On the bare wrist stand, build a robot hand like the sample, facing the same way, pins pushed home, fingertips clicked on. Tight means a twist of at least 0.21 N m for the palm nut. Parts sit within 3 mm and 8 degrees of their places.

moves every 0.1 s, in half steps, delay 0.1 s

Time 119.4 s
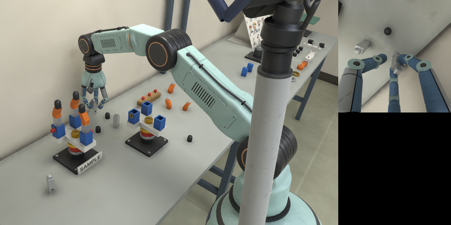C534 R443676511500600500412500547024t500474647i516507649m486506648e508591459

R568412478490560498500
R588428470488572499500
R600442462487578500500
R603450456485580501500
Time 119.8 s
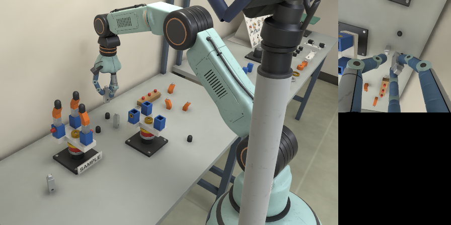C534 R459658506498600493442505582024t500474647i516507649m486506648e518572455

R606458452486580503500
R606462447487578505500
R607464445488578506500
R606466443488578508500
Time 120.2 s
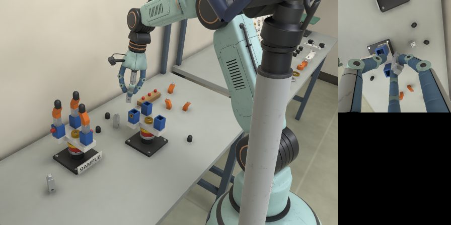C534 R481649495488599487497512599024t500474647i516507649m486506648e536553444

R598470445491574509500
R588474448493566508500
R578486455494548505500
R564500462496530502500
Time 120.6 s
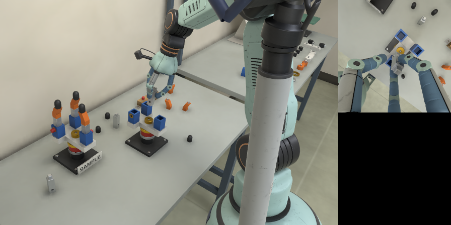C534 R499644485476597491542519589024t500474647i516507649m486506648e554540427

R540522477498516501500
R520538490
R507540496499500498500
R502528499
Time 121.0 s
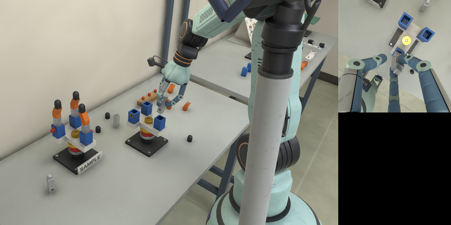C534 R509649480473596493555521581024t500474647i516507649m486506648e558537421

R500514500
hold
hold
hold
R500502500503500501500
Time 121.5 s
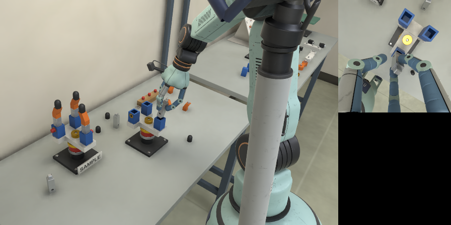C534 R509651480474596493555521581024t500474647i516507649m486506648e557538423

R501506502504502503500
R501508502504502503500
R500506500
R500504500
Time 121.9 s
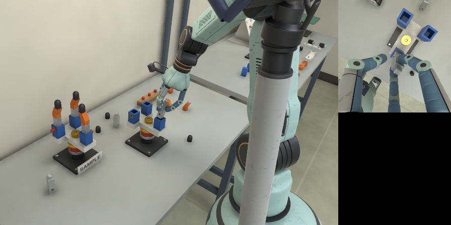C534 R509653480472596495555520581024t500474647i516507649m486506648e557538423

R504502500
R504502500501500497500
R497504499503500489500
R491506500502500483500
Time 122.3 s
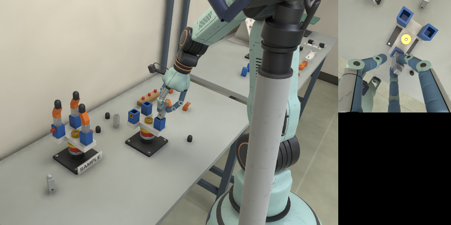C534 R510653480474596496556518581024t500474647i516507649m486506648e557538423

R488508499502500481500
R488508499502500483500
R490506498503500485500
R492506497502500486500
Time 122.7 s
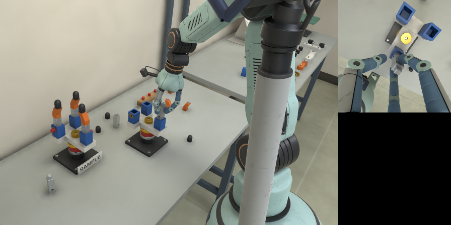C534 R508655480487599498557509581024t500474647i516507649m486506648e555539424

R493508499502500486500
R494510501502500490500
R496510500
R500510500
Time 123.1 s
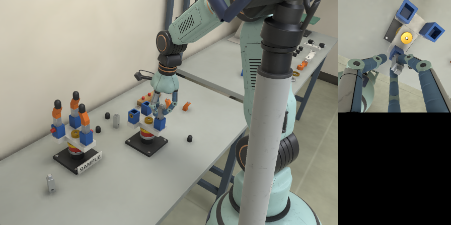C534 R507657480495600499558504582024t500474647i516507649m486506648e552540427

R500510500
R500512500
R500512500
R500510500
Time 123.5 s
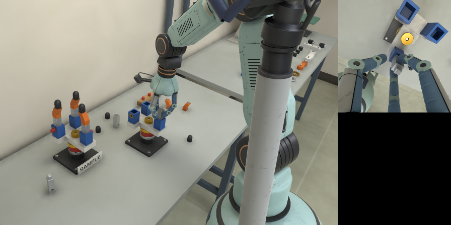C534 R506660480495600499558503582024t500474647i516507649m486506648e551541428

R500506500
hold
hold
R500500500
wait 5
R500500500i496499499m504500499
R500498500i499500500m501500500
Rt500498500i502501500m498501500
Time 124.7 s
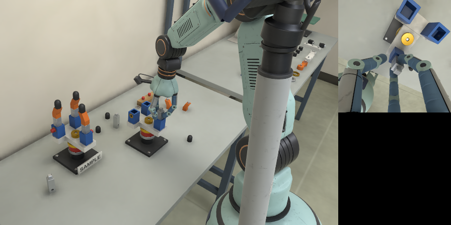C534 R507660480495600499558504582024t500474647i516507649m486506648e550541428

R500496500t500495500i503502500m496502500
R500484500t500491500i512508498m488508499
R499468498t500496500i510508498m489508499
R495452491t500502500i506506498m493506499
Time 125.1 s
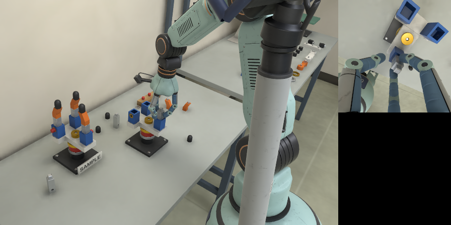C534 R506659480495600499558504582033t500469647i520509649m481508648e551541427

R486446478i501502499m498503499
R468472451499490498500
R447506424499478498500i499500500
R434526412502468499500
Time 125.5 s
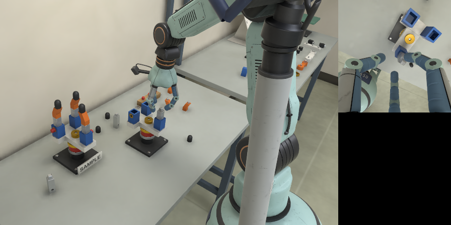C534 R504650476495600499557503582043t500471647i526515647m475514647e554538422

R431536410500458500500
R426540410499454498500
R420538415499452498500
R412538422500452500500
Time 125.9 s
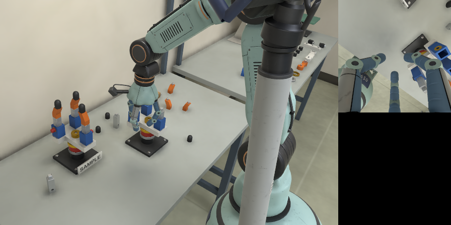C534 R489657455498600499530501596042t500471647i525515647m475514647e549540421

R409536428500454500500
R402536433498454501500m501500500
R399534440498452501500
R395534444500452500500
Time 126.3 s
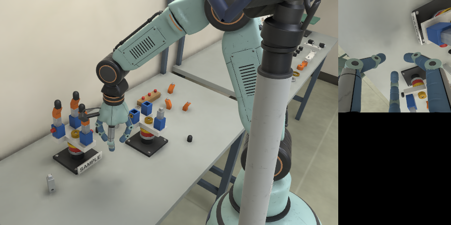C534 R472663440500600499499501600042t500471647i525515647m475514647e534546422

R395532449501454502500
R399530453501456502500
R408528458501460502500
R418524464499470503500
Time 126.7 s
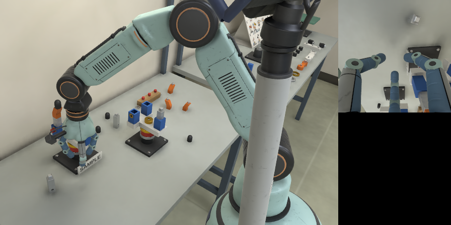C534 R450670428500600500465500594042t500471647i525515647m476514647e516556419

R427522468499480503500
R444524475501488502500
R459528481
R478526491
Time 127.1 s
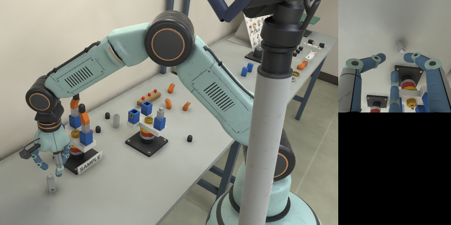C534 R432676420500600500446500584042t500471647i525515647m476514647e505567416

R490524498
R498514501
hold
R500500500
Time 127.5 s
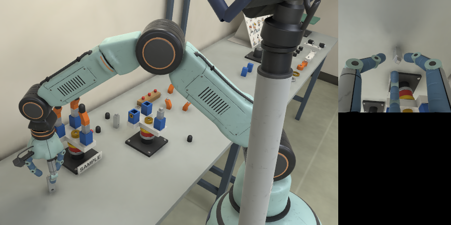C534 R428681418500600501446499584042t500471647i525515647m476514647e502571416

hold
R500502500
R500514500
R501528502
R503536501
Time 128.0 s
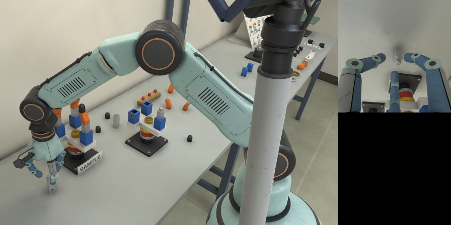C534 R428683418500600501446499584042t500471647i525515647m476514647e501571416

R501536502497500499500
R501528502
R500522500
hold
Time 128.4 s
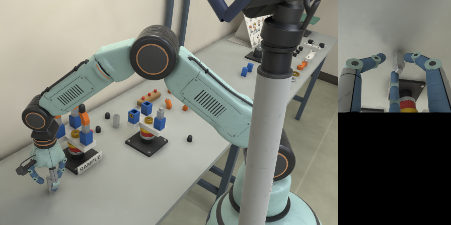C534 R429690419500600499446501584042t500471647i525515647m476514647e499575417

R500502500
hold
hold
Ri494497500m505497501
Ri495497501
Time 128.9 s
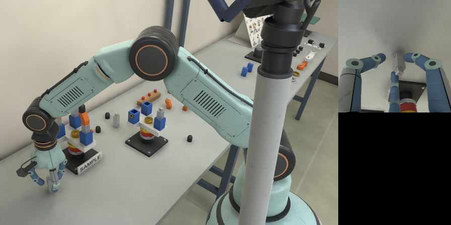C534 R429690419500600499446501584042t500471647i525515647m476514647e498575417

hold
Ri495497501m505497501
Ri494497500m505497500
Ri494496500m506496500
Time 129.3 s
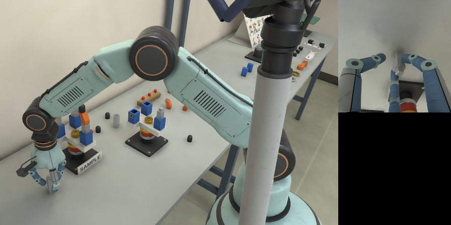C534 R429690419500600499446501584034t500471647i520512648m481511648e498575417

Ri493496498m507496498
Ri492495498m508495498
Ri492496497m508496497
Ri492498498
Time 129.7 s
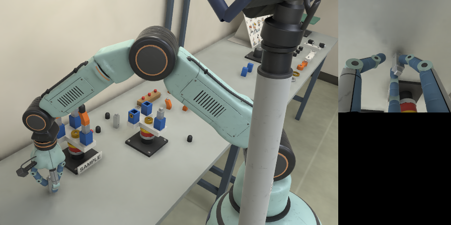C534 R429690419500600499446501584027t500471647i516508648m485508648e498575417

Rm508499498
hold
R500498500
R503484501
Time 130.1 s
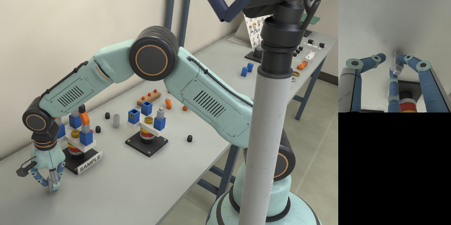C534 R429690419500600499446500584026t500471647i516507649m485506649e498575417

R512468505
R535462516500504500500
R559466526499508498500
R580466537498518496500
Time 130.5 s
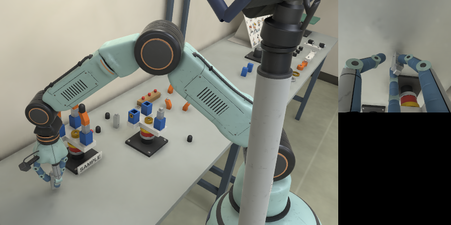C534 R432685420500600499447500585026t500471647i516507649m485506649e502570418

R596466542499526494500
R603466546497534490500
R604464548495538491500
R604462552494540492500
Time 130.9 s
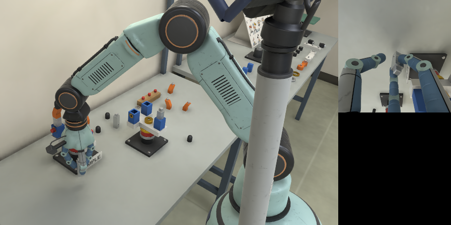C534 R449679428502600498459502591026t500471647i516507649m485506649e515558422

R602462558493538490500
R597462565493538490500
R587460572494540492500
R576456582494540492500
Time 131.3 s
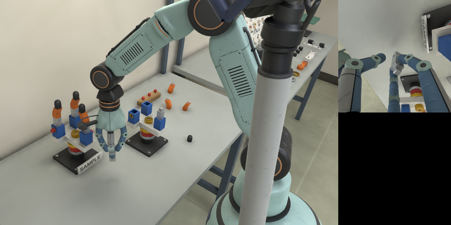C534 R474669442506599491492509599026t500471647i516507649m485506649e530548426

R568456591494538492500
R552456601492538493500
R537456607492540493500
R525456613492540493500
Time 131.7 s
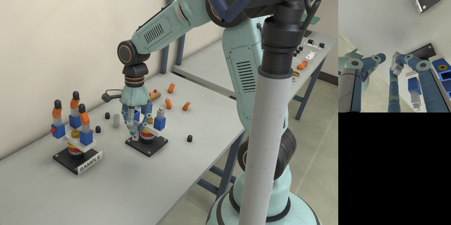C534 R488660461507598483521515597026t500471647i516507649m485506649e539545430

R516458613493538495500
R511462607494534497500
R508466597495530498500
R507472587495522498500
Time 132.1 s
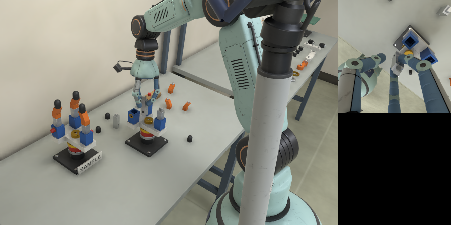C534 R492651485504597475548520585026t500471647i516507649m485506649e539550441

R505478574497514499500
R502498555
R501516538502502499500
R501526520
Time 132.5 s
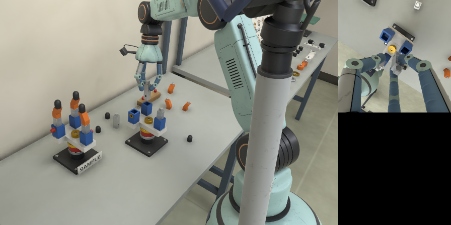C534 R493647501502596472558522579026t500471647i516507649m485506649e538556451

R501524506
R500514500
R500504500
hold
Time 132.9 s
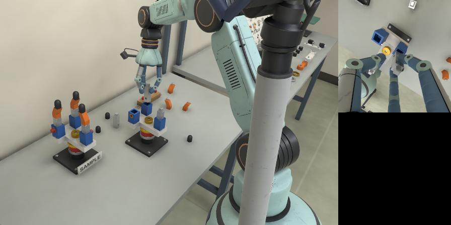C534 R493651503502596473558521579026t500471647i516507649m485506649e536558454

hold
R500500500
R500504500496500502500
R501510502495502503500
R502510504
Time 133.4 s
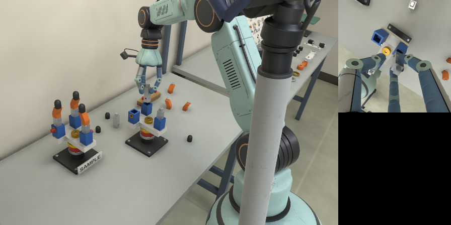C534 R493652503501596472558522578026t500471647i516507649m485506649e536558454

R501508502
R500506500498500501500
R500504504
R500502504504500500500
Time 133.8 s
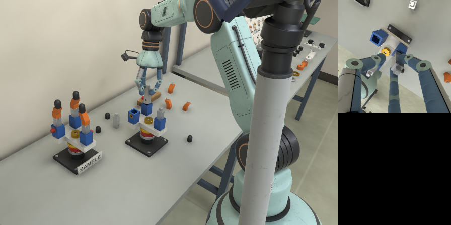C534 R493654504500595470558524577026t500471647i516507649m485506649e536559455

R499504498512500501500
R499504489517500502500
R502506487517500502500
R503506489517500502500
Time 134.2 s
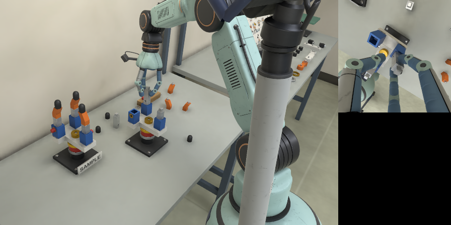C534 R493655504499597477558519579026t500471647i516507649m485506649e537557452

R502506490517500502500
R500508491514500502500
R500508491513500500500
R501508493512500501500
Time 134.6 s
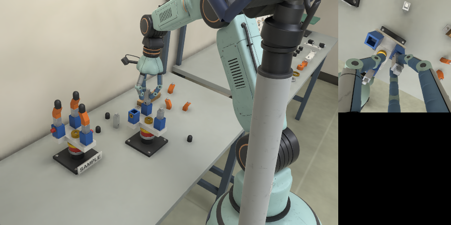C534 R493656502498599489558511581026t500471647i516507649m485506649e539552447

R502510495
R501510497
R500510500
R500512500
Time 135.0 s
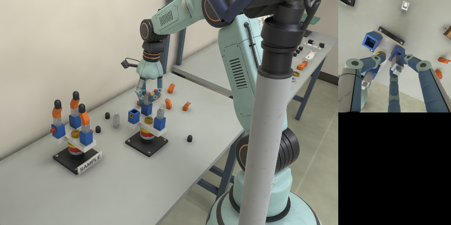C534 R493658501497600494558507581026t500471647i516507649m485506649e539551445

R500512500
R500510500
R500506500
R500500500
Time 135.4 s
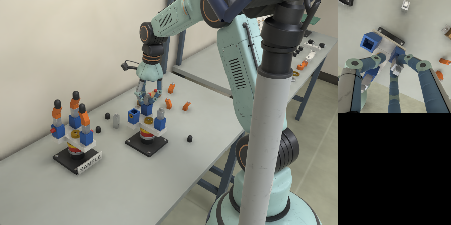C534 R493661501497600494558507581025t500471647i516507649m485506649e539552445

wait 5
R500500500i494499498m506500498
R500498500i498500499m502500499
Rt500499500i501500500m499500500
R501496502t500497500i503502500m497501500
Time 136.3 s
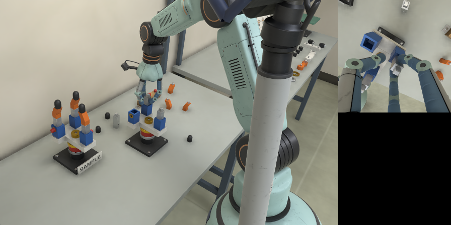C534 R493660501497600494558507581026t500471647i516507649m485506649e539552445

R501482502t500494500i504503500m496503500
R498468501t500494500i512508498m488509498
R495450503t500499500i508507498m491508498
R485440510500498500500t500505499i505505498m494505498
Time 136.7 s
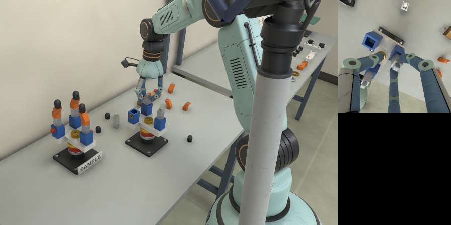C534 R493658501497600494558507581033t500467647i519509649m482508649e540551444

R455462526502492499500m499502499
R423496538504488498500t500504500i499500500
R403530539505484497500
R401552531506482499500
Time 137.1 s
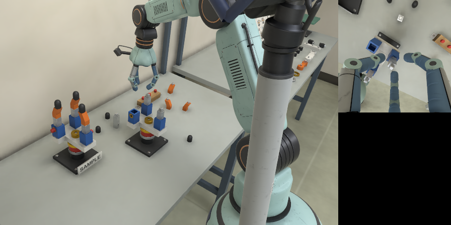C534 R487648505498600495555506583043t500470646i525514647m475514647e536554446

R420568507506482499500
R439578487504482500500
R464578483505486502500
R483576489504492503500
